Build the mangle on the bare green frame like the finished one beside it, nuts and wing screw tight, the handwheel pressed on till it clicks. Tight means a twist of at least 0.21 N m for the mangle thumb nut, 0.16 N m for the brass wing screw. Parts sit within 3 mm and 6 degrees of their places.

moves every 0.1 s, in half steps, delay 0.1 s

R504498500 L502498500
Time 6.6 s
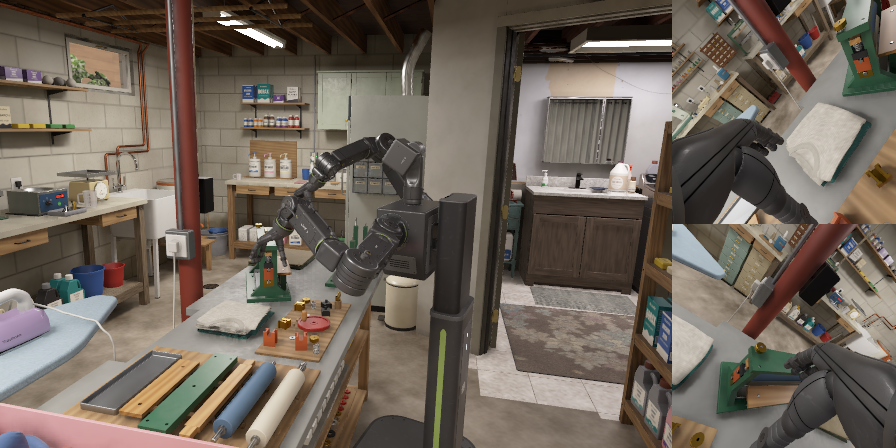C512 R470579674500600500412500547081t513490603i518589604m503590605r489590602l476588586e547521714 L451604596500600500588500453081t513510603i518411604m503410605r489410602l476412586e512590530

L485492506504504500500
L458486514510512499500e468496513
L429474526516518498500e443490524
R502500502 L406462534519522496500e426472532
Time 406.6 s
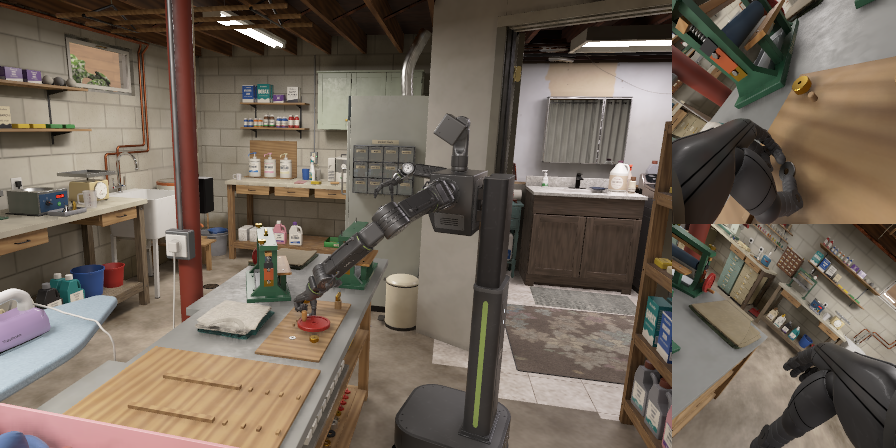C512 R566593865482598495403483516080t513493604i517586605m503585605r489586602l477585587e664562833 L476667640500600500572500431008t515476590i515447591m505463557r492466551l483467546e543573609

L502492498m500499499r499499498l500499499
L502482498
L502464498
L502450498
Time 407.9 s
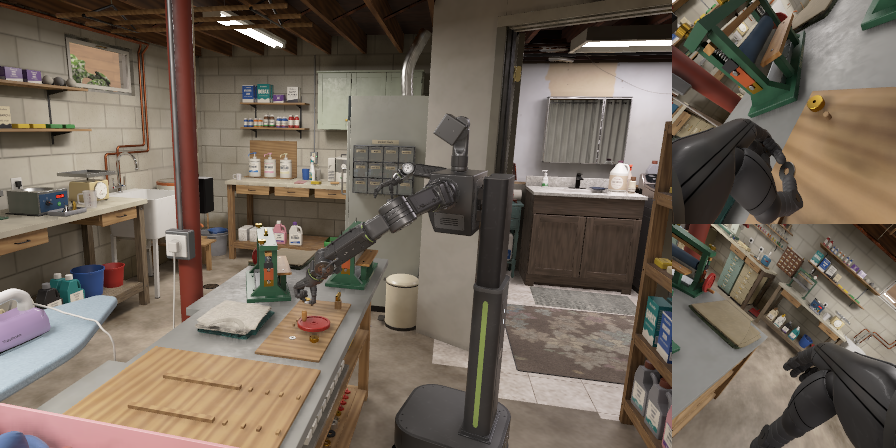C512 R566593865482598495403483516080t513493604i517586605m503585605r489586602l477585587e664562833 L476655640500600500572500431008t515476590i515447592m505462554r491465549l482466544e548567604

hold
L508478519500504500500
L516456542500508500500
L525430569502510500500
L531418588502514500500i501505499r500499499
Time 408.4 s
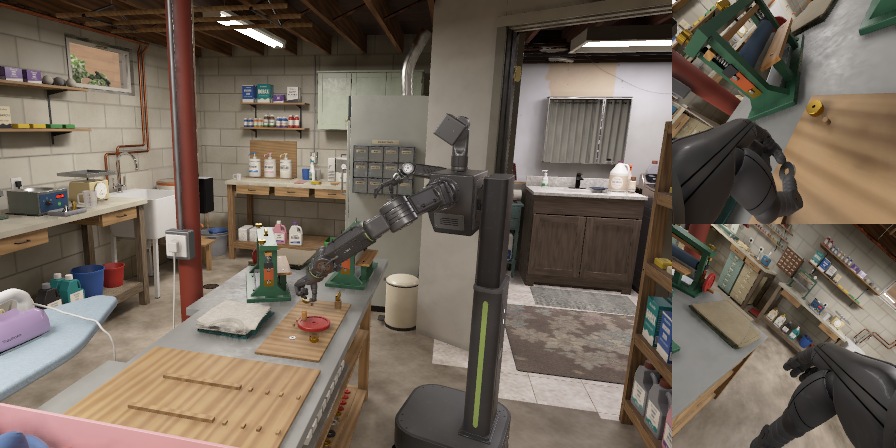C512 R566593865482598495403483516080t513493604i517586605m503585605r489586602l477585587e664562833 L477652643500600500571500429008t515476590i515448591m505462554r491465549l482466544e549566603

L535408600502516500500
L537404607500518500500i500505498
L538404609500518500500
L540404611502518498500
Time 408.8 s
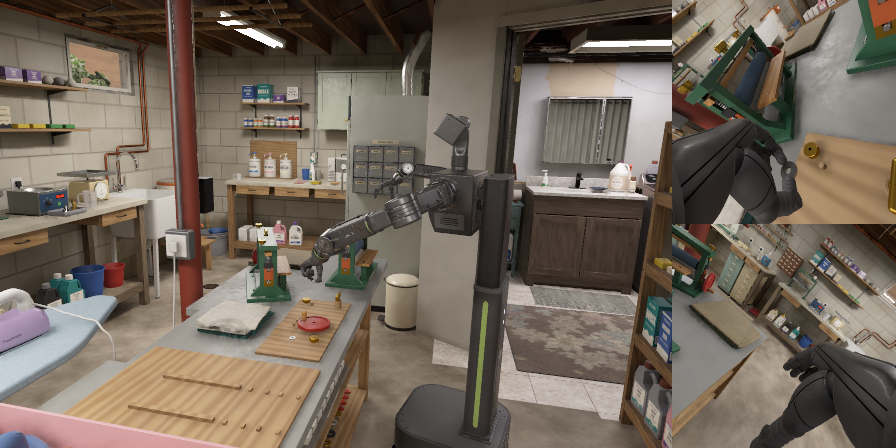C512 R566593865482598495403483516080t513493604i517586605m503585605r489586602l477585587e664562833 L482639658500600501565500424008t514475590i515448592m505462554r491465548l482466544e551564602

L542406613502518498500
L542408615502518498500
L542412615502520500500
L544416617502520500500
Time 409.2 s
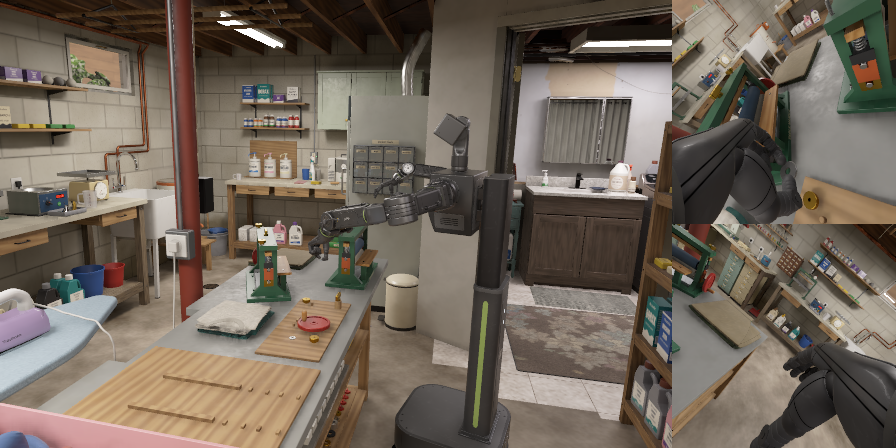C512 R566593865482598495403483516080t513493604i517586605m503585605r489586602l477585587e664562833 L488623676501600501557500418008t514476590i515448592m505462554r492465548l482466544e549563603

Re498502500 L545422622502522500500e443496546
L547428624500522500500e436492555
L550438628500522500500e429492565
L552450630500524500500e427492577
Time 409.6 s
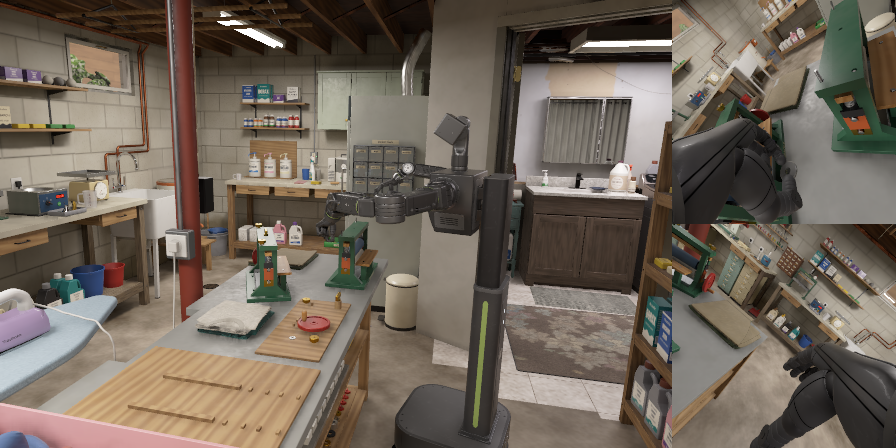C512 R566593865482598496403483516080t513493604i517586605m503585605r489586602l477585587e664562833 L495611696501600501547501412008t514476590i515448592m505462554r492465548l482466544e541563609

L553468626500524500500
L550484616500524500500
L544500595500520500500
L536510574500516500500
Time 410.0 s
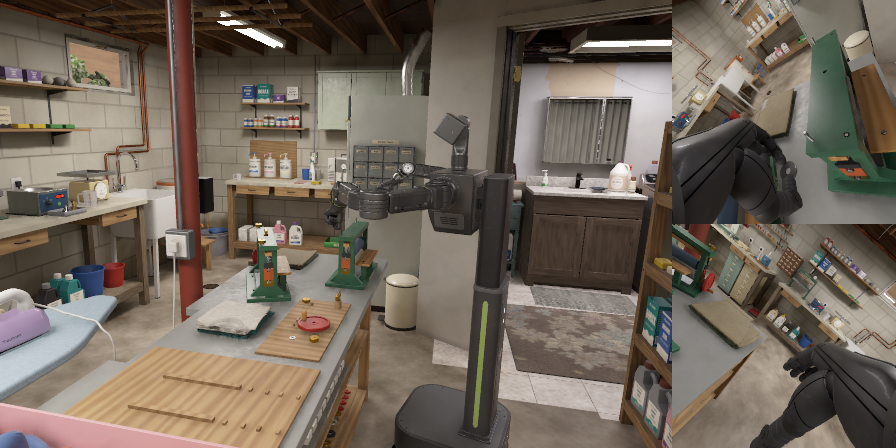C512 R566593866482598495403483516080t513493604i517586605m503585605r489586602l477585587e664562833 L503604717501600500535500406008t514476590i515448592m505462554r492465548l482466544e529562622

L523510545
Re498492502 L514506522e486504521
L505502507502502500500e495498508
hold
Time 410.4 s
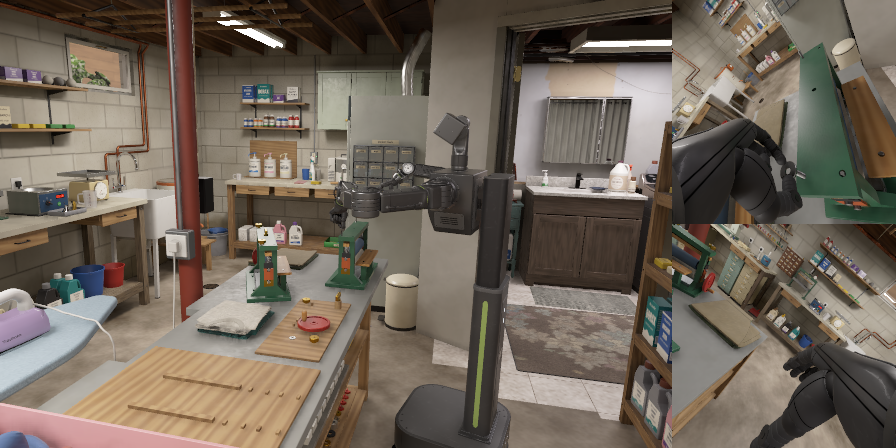C512 R566594866482598495403483516080t513493604i517586605m503585605r489586602l477585587e664561833 L507606727501600500528499404008t514476590i515448592m505462554r492465548l482466544e525563630

hold
hold
hold
L500502498503500494500
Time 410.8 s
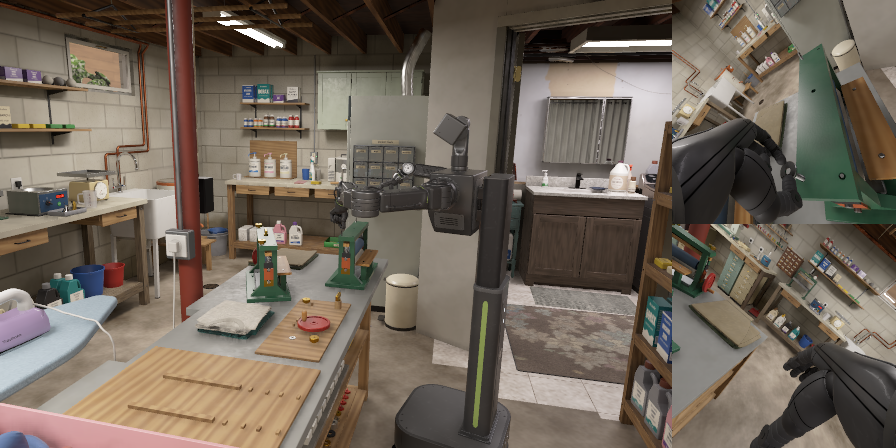C512 R566593866482598495403483516080t513493604i517586605m503585605r489586602l477585587e664561833 L507606727501600500528500404008t514476590i515448592m505462554r492465548l482466544e525563630

L498504500503502492500
L498506500503502492500
L498508498
L500510498500500498500
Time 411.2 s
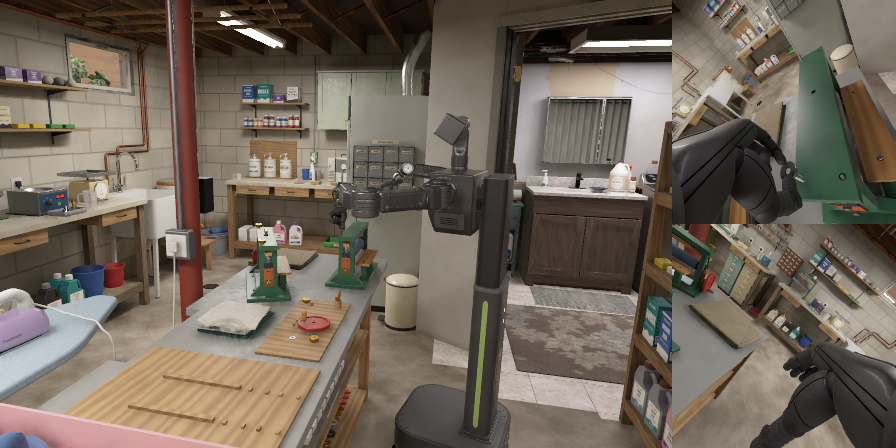C512 R566593866482598495403483516080t513493604i517586605m503585605r489586602l477585587e664561833 L507607727504600502527500404008t514476590i515448592m505462554r492465548l482466544e525563630

R502498498 L502510496
L502510498
L502510498
hold
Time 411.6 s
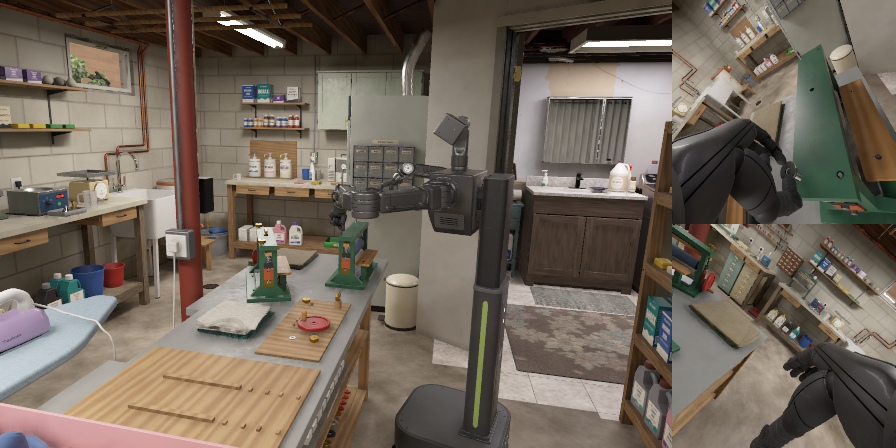C512 R566593866482598495403483516080t513493604i517586605m503585605r489586602l477585587e664561833 L507608727505600501527500404008t514476590i515448592m505462554r492465548l482466544e525564630

hold
hold
hold
L500504498
L500510498
